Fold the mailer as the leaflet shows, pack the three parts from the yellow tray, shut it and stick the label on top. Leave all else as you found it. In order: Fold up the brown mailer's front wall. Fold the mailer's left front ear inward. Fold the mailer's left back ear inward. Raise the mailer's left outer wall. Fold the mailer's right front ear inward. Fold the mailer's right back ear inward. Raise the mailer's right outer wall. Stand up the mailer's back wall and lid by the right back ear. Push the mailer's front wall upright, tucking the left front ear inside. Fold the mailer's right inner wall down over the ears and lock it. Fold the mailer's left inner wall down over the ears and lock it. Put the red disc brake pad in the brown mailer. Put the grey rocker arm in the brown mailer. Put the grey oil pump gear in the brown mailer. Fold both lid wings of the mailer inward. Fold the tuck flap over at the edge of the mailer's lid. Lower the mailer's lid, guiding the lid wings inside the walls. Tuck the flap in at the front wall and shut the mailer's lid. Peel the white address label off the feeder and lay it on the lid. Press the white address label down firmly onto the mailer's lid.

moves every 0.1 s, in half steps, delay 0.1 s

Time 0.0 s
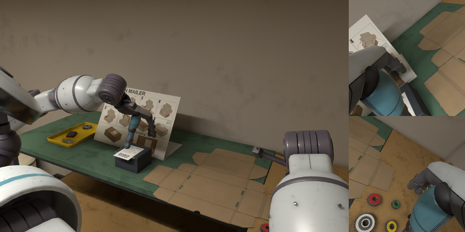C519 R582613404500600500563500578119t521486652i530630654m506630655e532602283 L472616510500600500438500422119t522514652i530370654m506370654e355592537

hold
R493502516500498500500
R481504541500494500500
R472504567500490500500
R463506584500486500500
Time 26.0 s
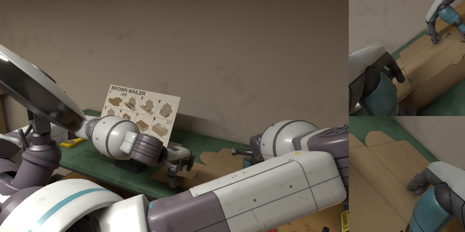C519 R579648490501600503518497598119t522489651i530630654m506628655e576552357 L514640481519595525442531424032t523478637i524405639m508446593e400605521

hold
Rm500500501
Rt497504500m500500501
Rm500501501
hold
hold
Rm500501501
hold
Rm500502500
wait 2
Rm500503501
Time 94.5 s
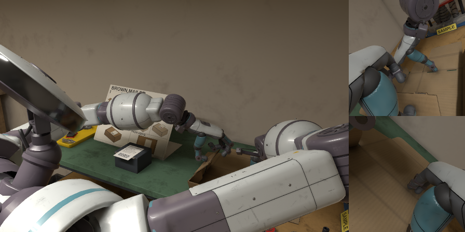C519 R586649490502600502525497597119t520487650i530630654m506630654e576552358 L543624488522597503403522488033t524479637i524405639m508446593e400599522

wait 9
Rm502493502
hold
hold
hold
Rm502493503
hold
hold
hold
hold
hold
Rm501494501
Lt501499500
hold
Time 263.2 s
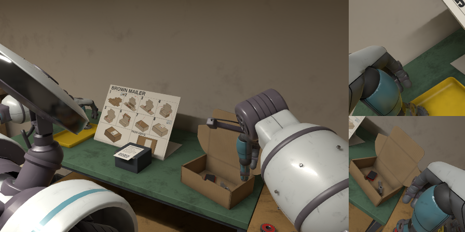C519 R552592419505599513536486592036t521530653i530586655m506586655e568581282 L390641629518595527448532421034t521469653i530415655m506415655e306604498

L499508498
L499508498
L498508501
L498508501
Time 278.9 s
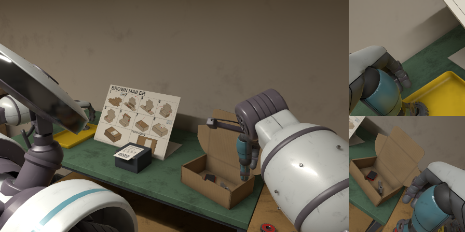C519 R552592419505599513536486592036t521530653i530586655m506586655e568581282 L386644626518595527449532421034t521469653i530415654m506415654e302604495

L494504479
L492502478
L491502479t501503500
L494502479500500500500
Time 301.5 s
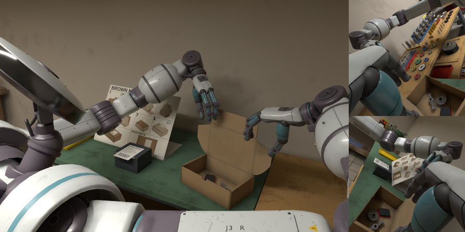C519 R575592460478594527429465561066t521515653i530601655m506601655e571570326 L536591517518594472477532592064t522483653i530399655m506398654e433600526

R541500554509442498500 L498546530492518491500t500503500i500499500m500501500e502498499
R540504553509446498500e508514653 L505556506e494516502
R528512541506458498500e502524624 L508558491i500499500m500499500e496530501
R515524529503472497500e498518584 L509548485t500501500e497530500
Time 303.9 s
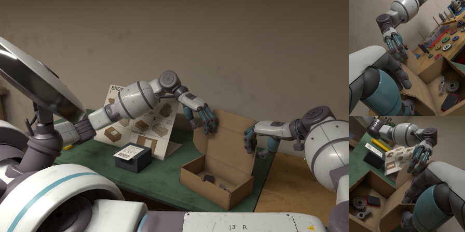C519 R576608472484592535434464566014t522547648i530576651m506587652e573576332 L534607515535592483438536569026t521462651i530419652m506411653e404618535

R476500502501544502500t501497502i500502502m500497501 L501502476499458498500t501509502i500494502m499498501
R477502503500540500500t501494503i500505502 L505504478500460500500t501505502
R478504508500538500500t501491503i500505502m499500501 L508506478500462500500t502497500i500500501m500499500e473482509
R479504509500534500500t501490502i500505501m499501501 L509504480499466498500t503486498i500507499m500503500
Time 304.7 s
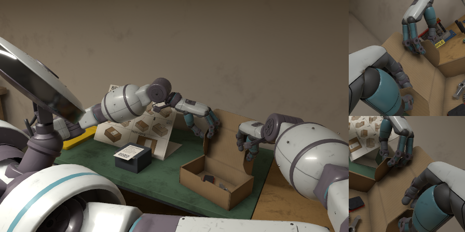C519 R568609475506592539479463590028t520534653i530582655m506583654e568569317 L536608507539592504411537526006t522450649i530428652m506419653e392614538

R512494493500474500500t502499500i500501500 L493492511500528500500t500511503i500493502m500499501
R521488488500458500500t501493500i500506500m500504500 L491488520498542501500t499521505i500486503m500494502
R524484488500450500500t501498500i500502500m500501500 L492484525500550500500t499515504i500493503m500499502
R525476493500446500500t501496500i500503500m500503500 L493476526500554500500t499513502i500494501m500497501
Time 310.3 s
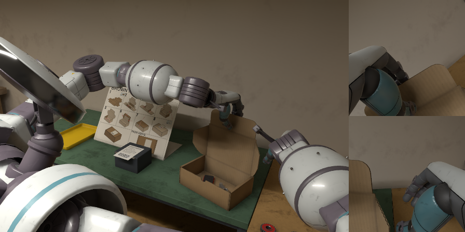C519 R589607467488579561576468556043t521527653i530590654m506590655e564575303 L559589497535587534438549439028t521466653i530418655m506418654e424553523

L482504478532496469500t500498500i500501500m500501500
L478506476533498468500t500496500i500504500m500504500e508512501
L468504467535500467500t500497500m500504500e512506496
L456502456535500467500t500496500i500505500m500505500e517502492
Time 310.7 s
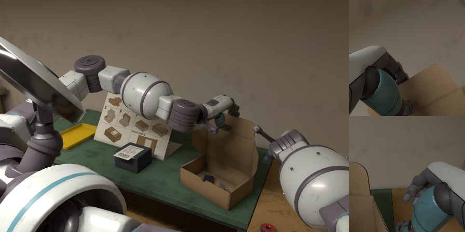C519 R589607467488578561576468556043t521527653i530590654m506590655e564575303 L555589493551568552452573452022t522462653i530420655m506420654e425553523

L455510454535500467500t500497500i500499500m500504500e524508491
L464522462535500467500t500497500m500504500e536516487
L473530473533498468500t500497500m499500500e543518483
L481530479532498469500t500497500m500500499e544536488
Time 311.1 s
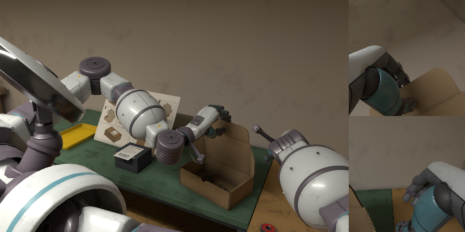C519 R589607466488578561576468556043t521527653i530590654m506590655e564575303 L547590485565539565473592473016t522458653i530420655m506423655e429555521

L487530484529498472500t500496500m500501499e537558498
L491532489525500477500e526574507
Re500500500 L491534492517500483500t499497500m500502499e516574510
L492538493511498491500t499497500e510574510
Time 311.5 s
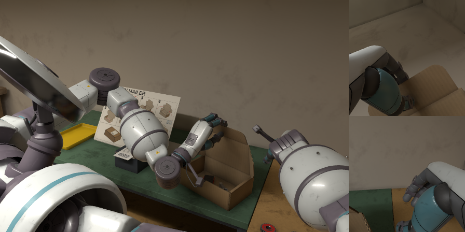C519 R589607467488578561576468556043t521527653i530590654m506590655e564574303 L545593482570515570489599489015t522454653i530417655m506421655e436565521

L496538495505498496500t500497500i500502499m500502499e501574514
L501536502t500497500m500502499e496572514
L505534506t500497500e495564509
L508532509t500500499e497550505
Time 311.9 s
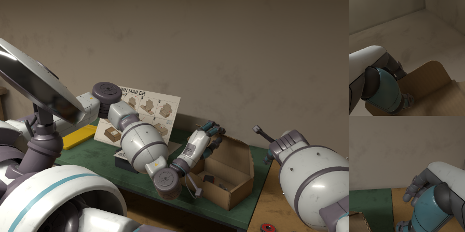C519 R589607466488578561576468556043t521527653i530590654m506590655e564575303 L544600481570509571494600493013t521451653i530417655m505418656e436580523

L510532510t501493497i500507498m501507497e495544507
L512530511t501491496i500509498m501509497e493542508
L513526513498500504500t501487495i500513497m501511496e489536509
L514522514493500508500t499515502i500507500m500507499e486538508
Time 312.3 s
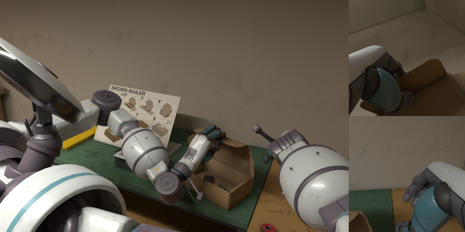C519 R589607466488578561576468556043t521527653i530590654m506590655e564575303 L545604482570508571494600494004t522443650i530418654m506418655e435588525

L508498507490500510500t499520504i500506500m500507499e480532511
L499476498489500512500t499521504i500505501m500505500e477526513
L496456495487500513500t500510502i500503500m500504499
L495450497483500517500t500503501i500502500
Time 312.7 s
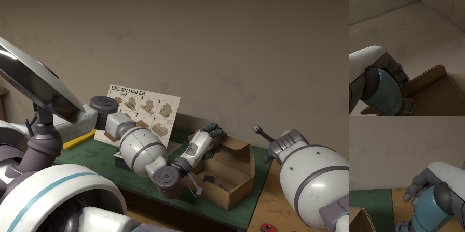C519 R589607467488579561576468556043t521527653i530590654m506590655e564575303 L545602483569518570488598487019t521462653i530423655m506422655e432595527

L496450495481500521500t500503500i500498500m500498499
L494458492481500521500i500496500m500497499e493474503
L495476494487500513500m500496499e495480504
L497492497494500505500i500497499m500497500
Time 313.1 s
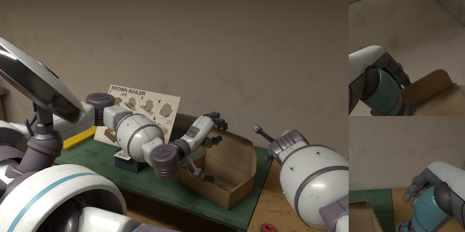C519 R589607467488578561576468556043t521527653i530590654m506590655e564575303 L544593482566536566475593475025t521466654i530420655m506421654e430591528

L501502502
hold
hold
hold
R491496492 L486486486490500510500t500502499i500498500m500498500
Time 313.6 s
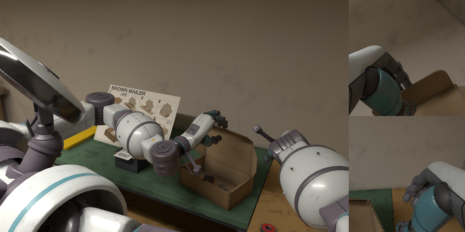C519 R589607467488578561576468556043t521527653i530590654m506590655e564575303 L544593482565538566473593473027t521466654i530418654m506418654e429590528

R485494484 L470470473479500519500e498482501
R485500484 L457458476475502520500t500505500i500496500m500496500e488478504
R491510489 L452456495474504519500t500507500i500493500m500493500e469486515
R496514498 L449460529472506513500e437500530
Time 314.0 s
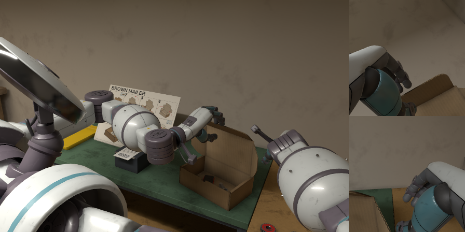C519 R587606464488578561576468556043t521527653i530590654m506590655e563576301 L539588477561551560464586463032t521468653i530416654m506416654e429587528

L447464558468508505500t500503500e408510539
L451472586461512503500e377522542
L459482602456514502500e363536541
L467490614451516503500e361544532
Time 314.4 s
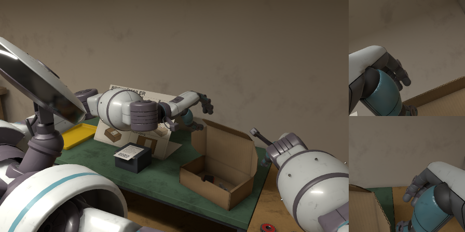C519 R587608464488578561576468556043t521527653i530590654m506590655e563577300 L528582487560568542456572447044t521474653i530410654m506410654e410589536

L475500618450516502500e367542523
L483510609454514501500
L490528596462512500500
L502554578470510501500
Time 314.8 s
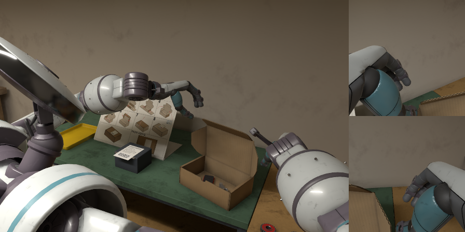C519 R587608464488578561576468556043t521527653i530590654m506590655e563577300 L523582509561578510448550431044t521474653i530410654m506410654e384597541

L513578564477506500500e461550496
L520586553482504499500e471548495
L516580546486504499500e479542494
L511568530490504500500e483536495
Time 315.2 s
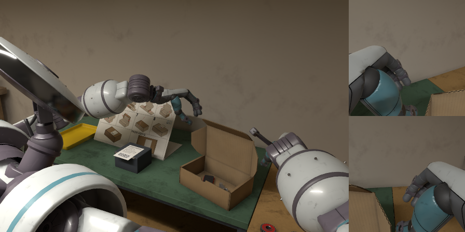C519 R587608464488578561576468556043t521527653i530590654m506590655e563577300 L524596522560579492443536426044t521474653i530410654m506410654e374607540

L505550516494502499500e489526496
L503526507
L501508502
hold
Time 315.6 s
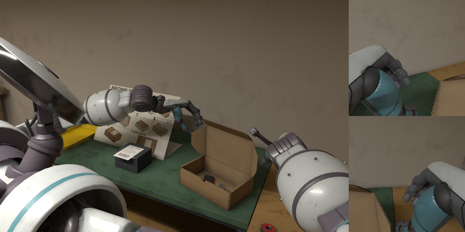C519 R587608464488579561576468556043t521527653i530590654m506590655e563577300 L526607527560579486442532425044t521474653i530410654m506410654e372613539

hold
R501496517498494504500 L516494500497506503500
R499492534496488508500 L532490498493512503500
R490492536496480514500 L532492489485520504500
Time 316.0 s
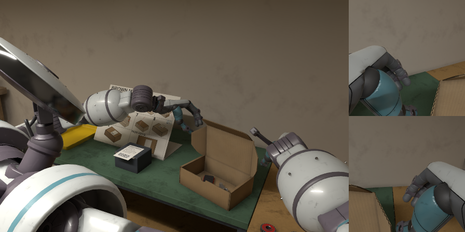C519 R587607465486579560576469557043t521526653i530590654m506590655e563576302 L527607526560579485441531426044t521474653i530410654m506410654e373612540

R480496526497472518500 L526496479481526505500
R475494520495468517500e511492530 L520494474483532504500
R474492521496466514500e516502539 L522494470487536506500
R473496524494464512500 L525494470489536506500
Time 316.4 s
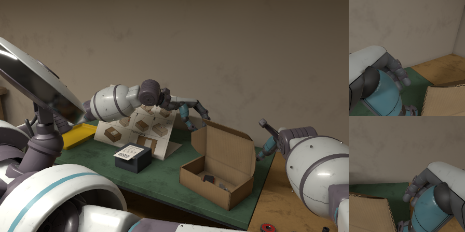C519 R582606471467578553567479572043t521527653i530590654m506590655e565570309 L533605522552578466427521435044t521474653i530410654m506410654e378611540

R470494530493462508500t501499500 L529494469492538506500
R468494524495466504500 L523494468495534504500t502500500
R469498510500480500500t502499500 L506500472500518500500e517498499
R470510488503494495500t503500500 L485512471506504498500
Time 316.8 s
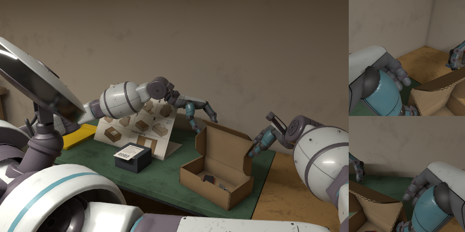C519 R575605476451578539547486587044t520526653i530590654m506590655e569570319 L537604515537578449411514456044t520474653i530410654m506410654e388610539

R458528464505502491500 L463528461511498494500
R454544455507504489500 L456544456511496491500t503500501
R464548465510504490500t503500501 L465550466508496491500
R478548476511502491500i500499500 L476548480510498490500
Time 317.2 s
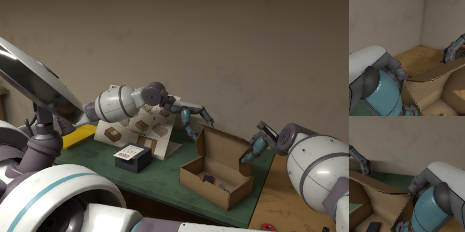C519 R568610470455580540544481588044t521526653i530591655m506590655e567574311 L532610507540579454412520458044t521474653i530410654m506410654e380613539

R486548486513500487500 L486548489513500487500
R488548489513500484500t501501500i500497500 L490546490514500486500e468528492
R491544492511500488500 L492540493511500488500
R496534495509502492500i500496500 L495532497508498491500
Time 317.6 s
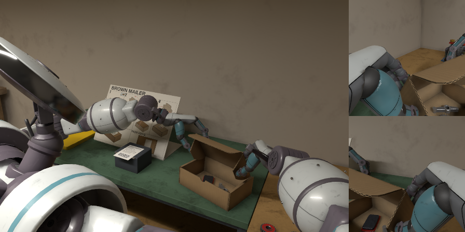C519 R565620467463579548543468585046t522525654i530592655m506590655e565579304 L528619504547579462414532459045t522475654i530410654m506410654e372620538

R499524498t501502500
Rt500503499
R501506502i499497499 L501500502t500498499
Rm500498499
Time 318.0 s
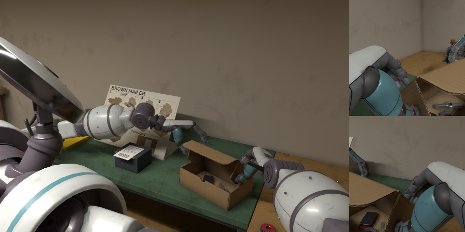C519 R564623466466578552542463583046t522525654i530591655m506591655e564581302 L527623504551579465416537460045t522475654i530410654m506410654e370623537

hold
Lt500498500
Ri500497500
L503500500
Rt500502500m499498500
Rm499497500
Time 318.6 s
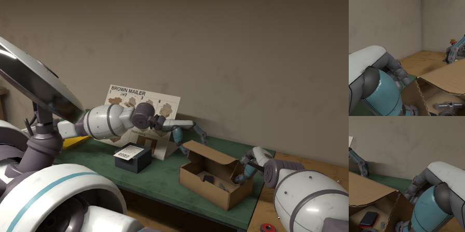C519 R564624466466578552542463583044t522526653i530590655m506591654e564581303 L527623504551579465416536460044t521474653i530410654m506410654e370623537

Ri500496499
Rm500497500
L501500502t501500500i500499500m500499500
Ri500497500 L494482512t500501500i500498500m500498500
Rt501502500 L485458523t500498500i500500501m500501500
L477434519t500499500i500500501m501500500
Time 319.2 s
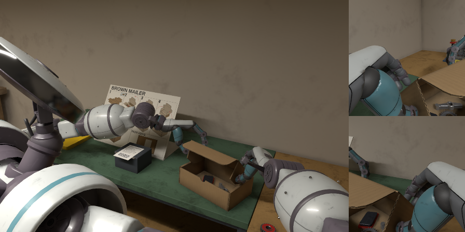C519 R564624466466578552542463583043t521526653i530589654m505590655e564581303 L527622505551579465416536460046t521475653i530409654m506409654e370622537

Rm501498500 L472418507t501494499i500503500m500502500e485454510
L472406494501498502500t500499500m500501500e490446510
L473404483t500499500i500503499m499500500e499446508
Rm500498499 L491420463508490507500t500492499i500507499m500503500e526448510
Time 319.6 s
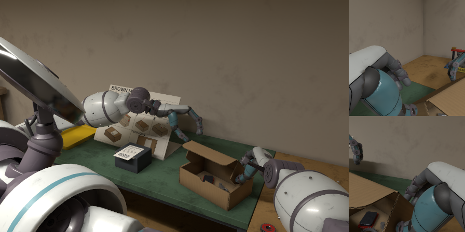C519 R564624466466578552542463583043t521526653i530589655m506590655e564581302 L522606507551579465416536459040t522471653i530411655m506410654e367613539

Ri499498500 L510444446514480511500t499500500i500501500m500502500e557444510
L534470421524468517500t500502500
L551486404529460520500
L558496399532458520500
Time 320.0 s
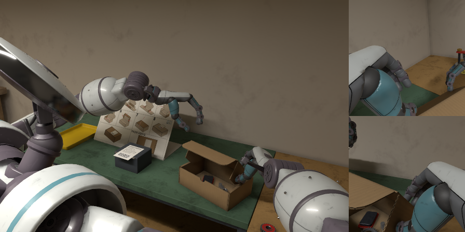C519 R564624466466578552542463583043t521526653i529589655m506590654e564581303 L523593497549585480420535451037t521470653i530413654m506412654e378601541

Ri500498499 L556498404531460519500e682406461
L549504417527464517500
L540508432523470515500
Rt502501500 L526522453514480511500
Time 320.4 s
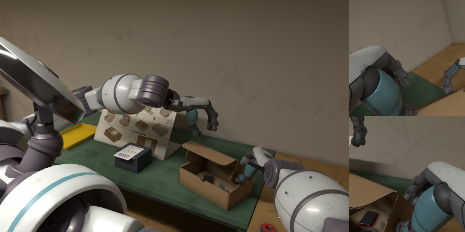C519 R564624466466578552542463583043t521526653i529589654m506590654e564580303 L533593479539592510431536437039t521472653i530413654m506412654e414584534

Ri501499500 L514536479508490507500
Rm499498500 L503534495
L498518501
Le497494500
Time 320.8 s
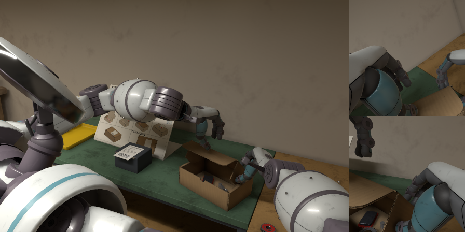C519 R565624466466578552542463583043t522526653i530590654m506590654e564581303 L537599474532592520436537433039t521472653i530413654m506412654e426582529

Rt501501500
hold
hold
Rt501500500i499499500
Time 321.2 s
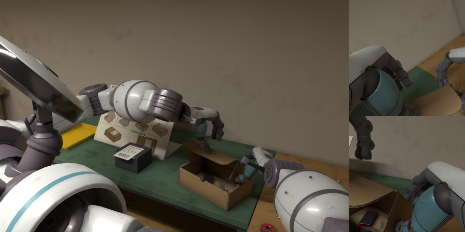C519 R564624466466578552542463583043t522527653i530590654m505590654e564580303 L537599474532592520435537433039t521472653i530413654m506412654e426581529

R500500500500500500500t500500501m501499500
Rt499500500
hold
Rt500500499
R500500500
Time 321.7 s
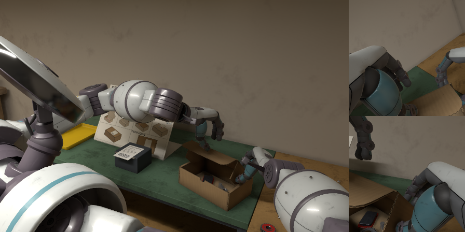C519 R565624466466578552542463583043t521526653i529590655m506590655e564580303 L537599474532592520435537433039t521472653i530413654m506412654e426581529

hold
hold
Rt501501500
Rt501499500i501500500m499500500
Rt501498501i501501501m500501500 L500502500
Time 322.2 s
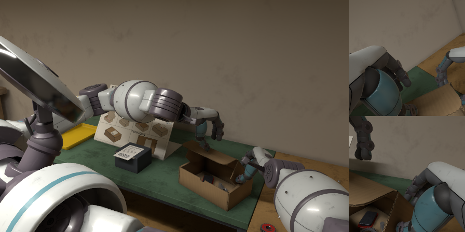C519 R565624466466578552542463583044t521526653i529590655m506590655e564580303 L537599474532592520435537433039t521472653i530413654m506412654e426581529

Rt501500501i501500500m500499500 L500506503
R515494503i500499500m500499500 L500508503
R539486507t501502500
R558486518499492496500 L500502500
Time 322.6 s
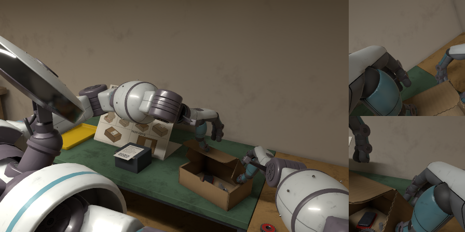C519 R567623466466578552542463583045t521525654i530590655m506590655e564580303 L536600474532592520435537433039t522471653i530413654m506412654e426582529

R564494528497484490500 L500502500500502500500
R561498541497476484500
R551498554496468480500 Lt500501501
R539498561497462477500
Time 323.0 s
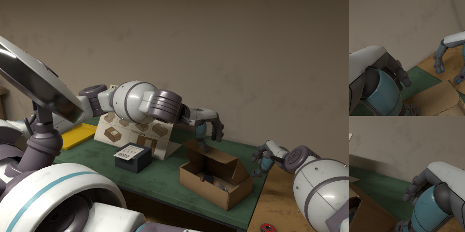C519 R579621473466582546527462588043t522526653i530590655m506590655e568580312 L536600474532592520435537434039t522471653i530413654m506412654e425582529

R520496563499456473500
R503498562496454470500 Lt499501500
R492500560496452470500 L500500500
R484502559496454470500
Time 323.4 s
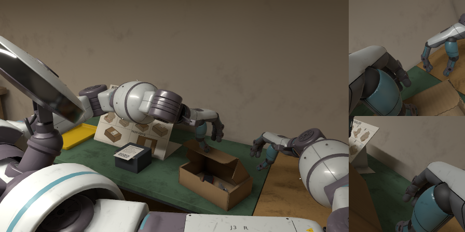C519 R583621486470590533489463592043t522526653i530590655m506590655e574580333 L537600474532593520435537434039t521472654i530413654m506412654e425582529

R477514554497456471500
R465528546497460474500
R448548537496468480500
R439562529497476484500
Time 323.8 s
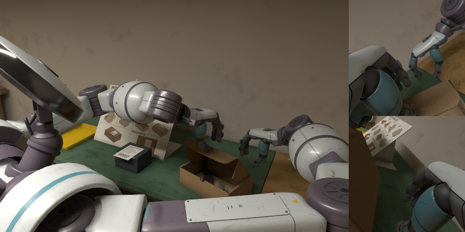C519 R577626496479595523455470584043t522526653i530590655m506590655e576579353 L536600474532593520435537434039t521472653i530413654m506412654e425582529

R441562519497480487500
R451548509500486490500e501516517
R459528494499492496500
R469512484499496498500
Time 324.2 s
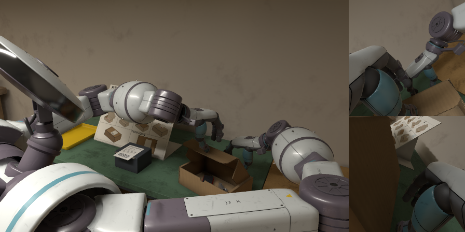C519 R565638499485597519442476577043t522526653i530590655m506590655e576581360 L536600474532593520435537434039t521472653i530413654m506412654e425582529

R483500488
Lt501500500
hold
hold
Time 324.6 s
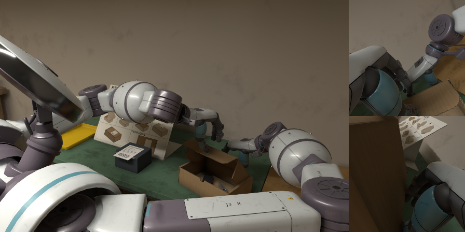C519 R562638497485597519441476577043t521526653i530590655m506590655e576582358 L536600474532592520435537434039t521472653i530413654m506412654e425582529

L492526493508498491500
L487552487516496482500
Rt501499500 L488562489521496478500e503530500
L492552493522496477500e504522499
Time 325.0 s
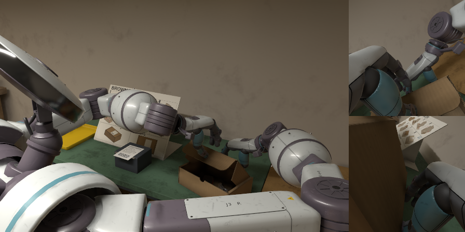C519 R562638497485597519441476577043t521526653i530590655m506590655e576582358 L535607473540588527439547436039t521471653i530413654m506412654e425585530

L499546498522496477500e507520497
L503542503522498480500
L507538505517498483500
L510534510511498488500
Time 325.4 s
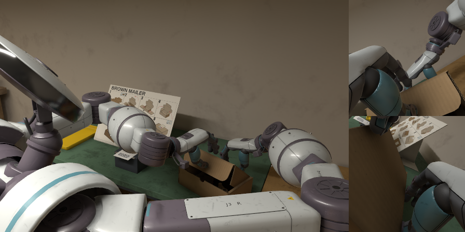C519 R562638497485597519441476577044t521526653i530590655m506590655e576582358 L535615473552575540449565444039t522472653i530413654m506412654e426590529

L513530513507500492500
L512526511506500495500
L508522509502500499500e500506500
Rt501500500 L504518505498500501500
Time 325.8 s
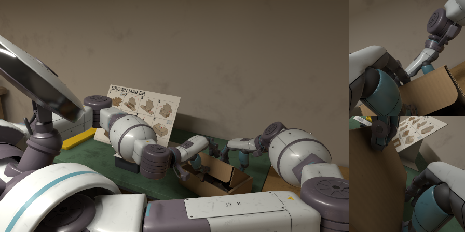C519 R562638497485597519441476577044t521526653i530590655m506590655e576582358 L537620475555571544453570447039t522472653i530413654m506412654e427594529

L501516502497500503500
L497516497497500503500
L496514495497500503500
L495514494497500505500m500502500
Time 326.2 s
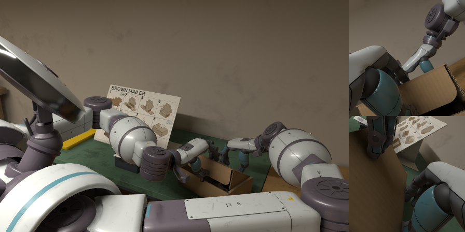C519 R562638497485597519441476577044t521526653i530590655m506590655e576582358 L536623474554573542451568445041t522473653i530412654m506411654e426595529

L498512488495500519500
Rt501501499 L502512483492500532500t500497499e522480490
L503516485488502533500m501503500e517486492
L500518490481502528500t500494499i500503499e505502496
